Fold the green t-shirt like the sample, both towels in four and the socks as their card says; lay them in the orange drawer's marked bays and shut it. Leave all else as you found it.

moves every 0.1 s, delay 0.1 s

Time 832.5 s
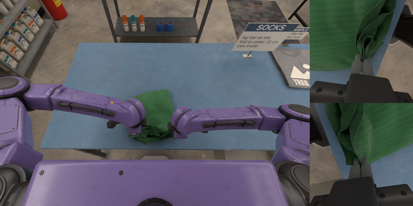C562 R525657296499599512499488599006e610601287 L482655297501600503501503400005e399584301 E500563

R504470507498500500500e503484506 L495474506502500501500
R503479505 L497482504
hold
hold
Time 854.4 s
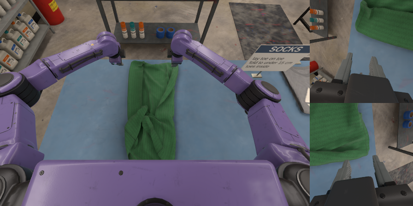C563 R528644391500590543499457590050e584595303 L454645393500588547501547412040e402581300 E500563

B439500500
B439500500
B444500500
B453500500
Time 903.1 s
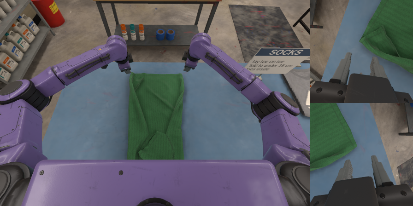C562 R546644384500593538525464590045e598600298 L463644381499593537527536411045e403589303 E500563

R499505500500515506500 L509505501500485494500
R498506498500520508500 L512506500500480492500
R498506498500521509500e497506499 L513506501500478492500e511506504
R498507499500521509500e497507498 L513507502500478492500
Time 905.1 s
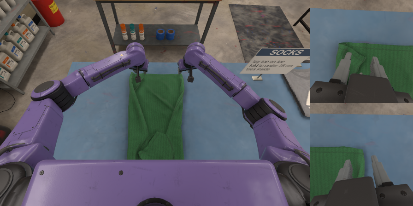C562 R543655383499593537598494518045e594607295 L481655383499593537599506486045e419596306 E500563

hold
R501505502498502503500 L502505498497504502500
R502510504495504505497 L503510497495508504500
R502514506493506508500 L503515496493511505500
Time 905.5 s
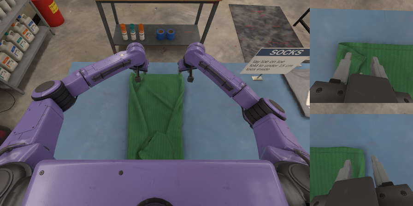C562 R543656383498593536599496516045e594607295 L481656383499594535598507483045e420596307 E500563

R502515507492506508500 L503515496493512506497
R501515508492506509500 L504515495493513506500
R501514507493505508500 L503515495493512505500
R501515505496504506500 L502515496495509503500e512506501
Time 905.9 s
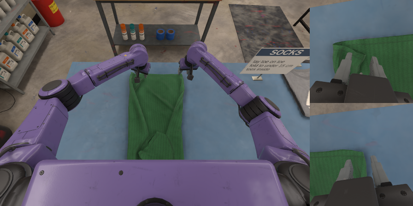C562 R544661386491596527599507509042e590607297 L482661381497596528594512468042e424596308 E500563

R500516502498502503497 L500515499e508508498
R500517500 L500515499
R500516499 L499515500500500500497
R500516499 L499516500500500500497
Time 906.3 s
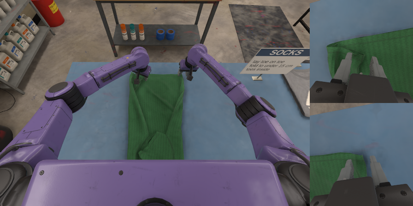C562 R544667387488596524599511506039e587607298 L483667381497597524592513462041e428599307 E500563

R500515500 L500515500
R500511500 L500510500
hold
hold
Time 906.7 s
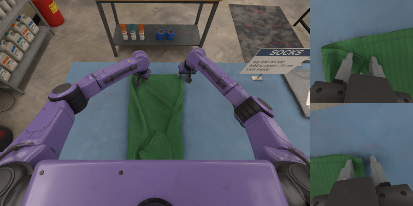C562 R544672387488596524599511506039e586608298 L483672381497597524592513462039e429600307 E500563

hold
L500501500
R499500500500500500494 L500501500500499500495
R498500500 L499501500
R497500500500500500494 L497500500500500500494
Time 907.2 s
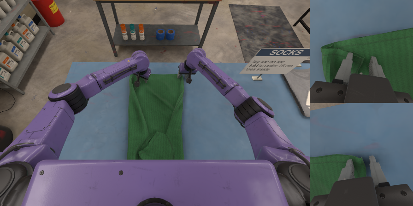C562 R544672387488596525599511506033e586609298 L483672381497597524592513462034e429600307 E500563

R497500500 L496500501
R496500500500500500495 L496500501500500500493
R496500500 L497500501
R496500500500500500495 L497499500500500501496
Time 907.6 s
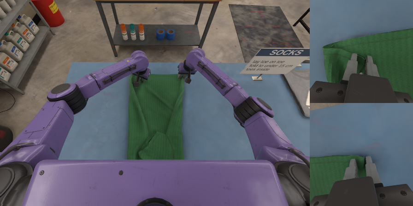C562 R543672386488596525599511506022e586609298 L482672381497597524592512462021e428600307 E500563

R497500500 L497499500
R497500500500500500496 L497499501500500500495
R496500500 L496499501
R496500500500500500496 L496499502500500500497
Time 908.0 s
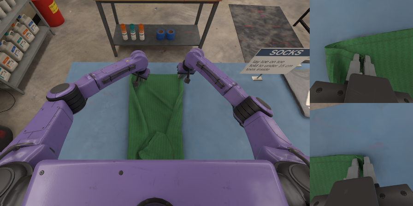C562 R542672386488596525599511506013e585608298 L481671381496597524592513462012e428600307 E500563

R496500500
R497500500500500500495 L497500501500500500495
R498500500 L498500501
R498500500 L497500501
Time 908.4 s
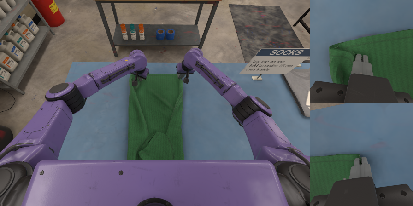C562 R540672386488596525599511506004e585608299 L480671382496597524592513462002e427599307 E500563

hold
R499500500
hold
hold
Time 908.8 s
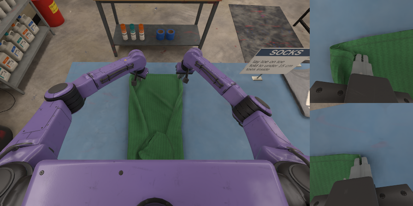C562 R540671386488596525599511506004e584608299 L479671382496597524592513462002e427599307 E500563

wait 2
R500490500500500498500e501499501 L502491502500497499500e500500500
R501479500500500496500e502496502 L504482504500495497500
R501469500500500494500e503492504 L506474506501492496500
R502468500500500493490e501490506 L507474506501492495500
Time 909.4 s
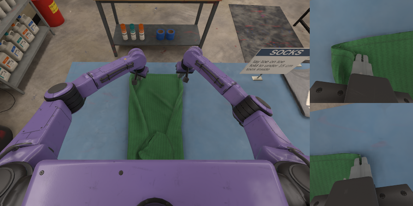C562 R540668386490596525599509506004e585608299 L479668382497597524593512465002e427599307 E500563

R500471499500500492500 L509483506500491496500
R499475500500500491500 L511493506500491497500
R498478499500500490500 L514500506500491498500
R498479500500500489500 L514502506501491498500
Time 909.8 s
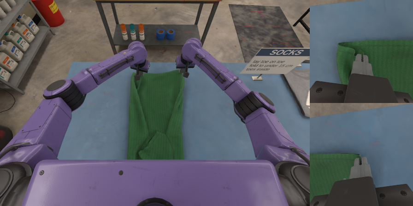C562 R540658386499597525600500506003e585604301 L482662384499597524597507475002e428597309 E500563

R498479499500500489500 L514502506500491498500
R498479499500500489500e489492508 L513502505500491497500
R498485499 L509501503500494498500
R499493499500500496500
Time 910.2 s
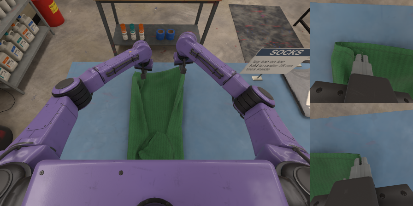C562 R540651386511596525599487506003e583600304 L487663386499597524599504486002e435596309 E500563

hold
hold
L500500500
hold
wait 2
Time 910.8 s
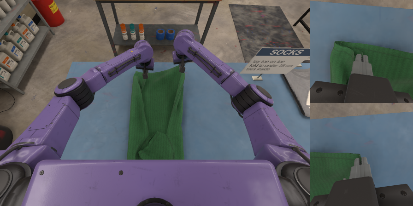C562 R539649386514596525598484506003e581600304 L488663387499597524599504488002e436596309 E500563

L505508502500497500500
L509515503500495499500
L512521504500493498500
L512521504501494498510
L511515503501496499500
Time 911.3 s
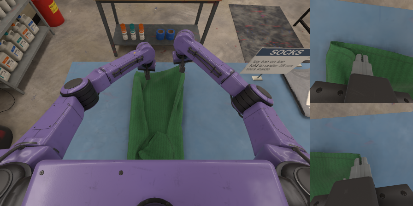C562 R539649386514596525598484506003e582600304 L491667388499597524600503493002e441596309 E500563

R500499500 L509508501501498500511
L508502500
L508500500
L510499500
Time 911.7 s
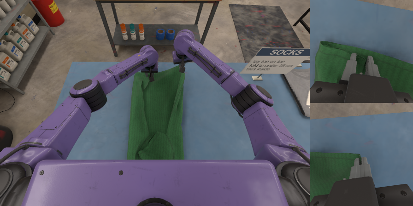C562 R539649386514596525598484506003e581600304 L494671388499597524600502497024e447597309 E500563

L512499500
L515500500
R500500500 L514498501
L509489500
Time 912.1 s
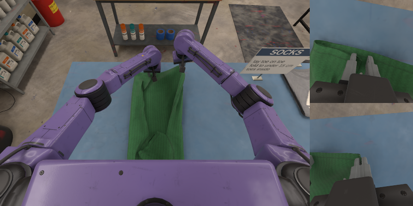C562 R539649386514596525598484506003e582600304 L498671388499597525600502497024e452596308 E500563

L502479499e490497504
L497472499e479497504
L493472498
R496499499500500498500 L484475496500504501500
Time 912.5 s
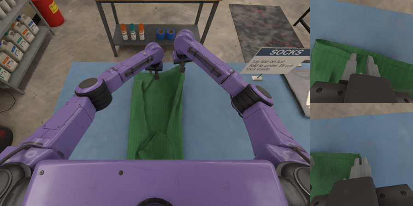C562 R539649386514596525599484506003e581600304 L500665388499597525600502496024e451595309 E500563

R494499500 L474480492500508502503
R491498500500500497500 L466483490501511503500
R490498500500500496500 L463485489501512503500e450501497
R490498499500500496500 L463485489501512503500e454501494
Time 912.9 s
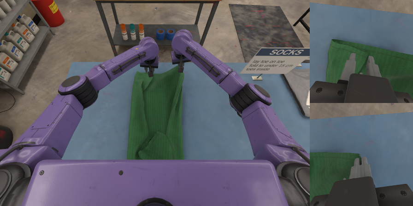C562 R537649386516596525598482506003e579599305 L492657386499597526599504489027e437594310 E500563

R490499499500500496500 L463485489501512504500e457500492
R491499499500500497500 L464484490501512504500e459497491
R491499500500500497500 L464485489501513504503e460495490
R491498500500500497500 L464485490501512503500e463495489
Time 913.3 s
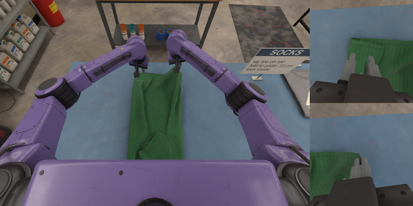C562 R534648386520595525597477506003e576598307 L480652383499596528596508475027e421594308 E500563

R490499500500500497500 L465486490501512503500e465494488
R487505499 L475490493500508503500e477496491
R485512499
R482517500
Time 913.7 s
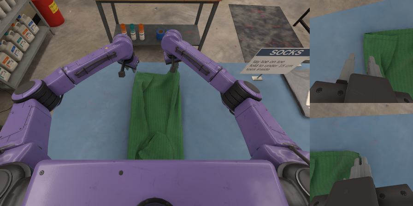C562 R531648386524594525596474506003e572598308 L468647379500595530592512462030e409592304 E500563

R482519500
R481519500
R481519499
R481519499501500501500e481506497
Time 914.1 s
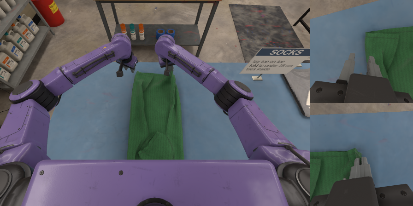C562 R524654385524594524596474506003e565598308 L467646379499596529591513461030e408592304 E500563

R482520499501500502500
R482521500501499504500
R484520500500499504500
R489514500
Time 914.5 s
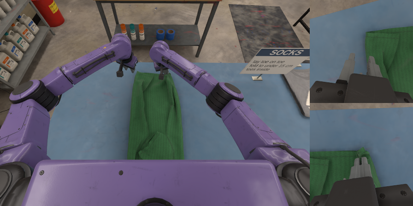C562 R518662386522594525597476506003e559600307 L467646379499596529591513461030e409592304 E500563

hold
hold
hold
hold
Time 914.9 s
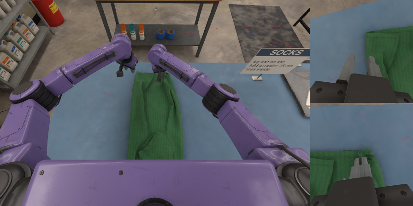C562 R515665386519595525597479507003e556600307 L468647379499596529591513461030e409592304 E500563

hold
R493500500500500503500 L487498498500505501500
R487500500500500506500 L474496496500509502500
R481499500500500508500 L463495494500513504500e473496486
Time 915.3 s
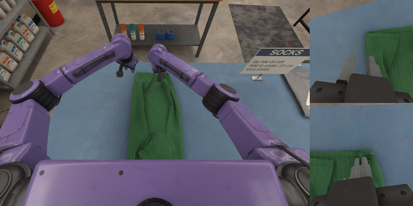C562 R515665385518595525598479507003e556600307 L467646379499596529591513460030e408592303 E500563

R480499500500500508500 L461495494500514504500e473498484
R480499501500500508500 L462495494500514504500e475498484
R482499501500500508500 L465495495500513504500e477497484
R482500501500500509500 L476496497
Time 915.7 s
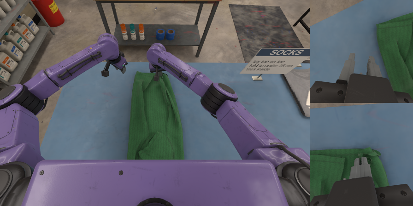C562 R508665386510596525599488507003e554600307 L454645377499596530582517446030e399591298 E500563

R481502500500500509500 L487499498499504502500
R481503500500500509500 L497500499
R481503501500500508500
R482503501500500508500 L501500500500500500500
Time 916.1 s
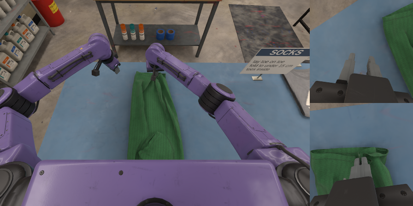C562 R501665386500597525600499506003e552600306 L447644376499596529578519440030e395590295 E500563

R482502501500500508500
R487501500
hold
hold
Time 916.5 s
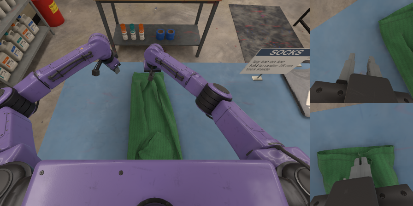C562 R495666386491597524600507506003e550600306 L448644376499596529578519440030e395590295 E500563

R500500500500500501500
hold
hold
hold
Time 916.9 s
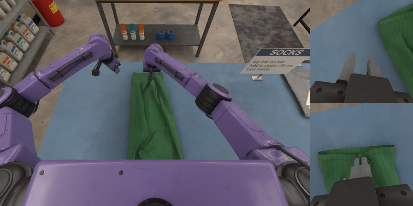C562 R495666386490596524599508506003e550600306 L448644376499596529578519440030e395590295 E500563

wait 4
R499500500500500500510
R497501500500500500517
R496501500
R496500500
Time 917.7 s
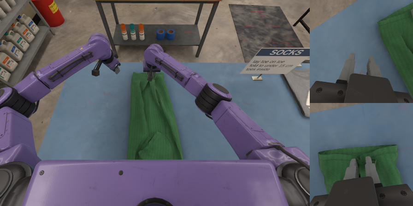C562 R495667386490596524599509506020e549599306 L448644376499596529578519440030e395590295 E500563

R498492500e501502499
R500483499500500500504e506501501
R502476499e512500501
R504475498500499500505
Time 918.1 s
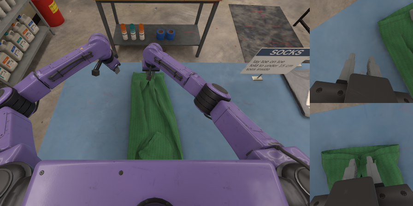C562 R494664386490596524599509506024e549599306 L448644376499596529578519440030e395590295 E500563

R511480498501495499500
R520486499502490499506
R526491500502487498500
R528493500501485498505e529506498
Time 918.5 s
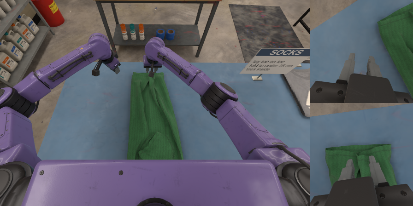C562 R497657386490596525599508511035e556600307 L448644376499596529578519440030e395590295 E500563

R528493500501485498500e527506497
R528493500501485498506
R528493500502485498500
R526494499502486498500
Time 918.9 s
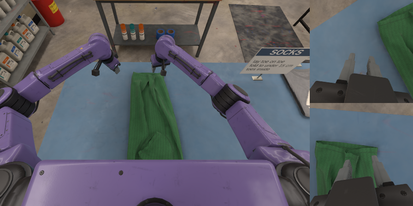C562 R507654386487596525595505529046e566602306 L448644376499596529578519440030e395590295 E500563

R518496499501490499500
R509498499
hold
L499500500
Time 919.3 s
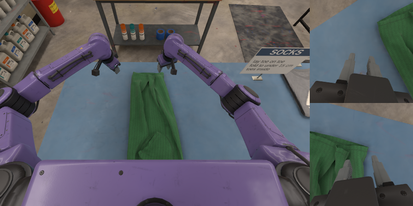C562 R513653385485596525591503542046e573602306 L447644376499596529578519440030e394590295 E500563

hold
R499500500500501500500
R491503500500506500500
R480507499499511500497e479501502
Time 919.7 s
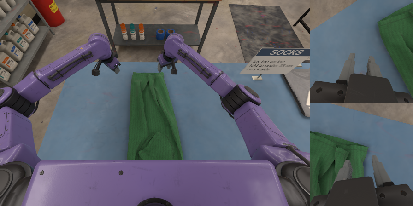C562 R514652385485596525591503542046e573602305 L448644376499596529578519440030e395590295 E500563

R472510499498515501500e471501502
R469510498498517501500e468500502
R470510499499518501500
R471509498499517501500
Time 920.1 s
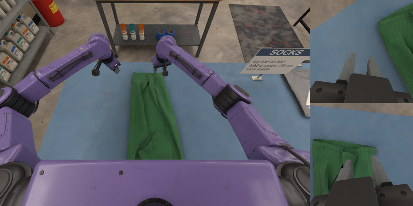C562 R506656385488596525596505527043e565602306 L448644376499596529578519440030e395590295 E500563

R471510498499517501500
R473510499498516501497
R480513499499511500500
R490516500
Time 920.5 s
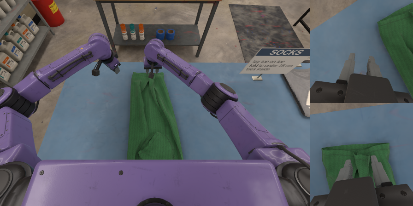C562 R495659385493597525600506506040e553599307 L447644376499596529578519440030e394590295 E500563

R499518500
R502518500
R502519500
R501518500500500500492
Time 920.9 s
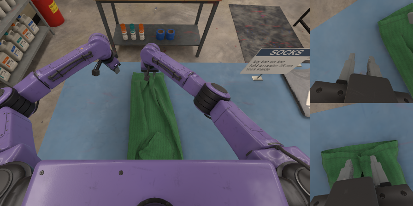C562 R493665385494597525600505501040e548599306 L448644376499596529578519440030e395590295 E500563

R502513500
R503506500500500500495
R504502500e503505498
R505500500500500501494
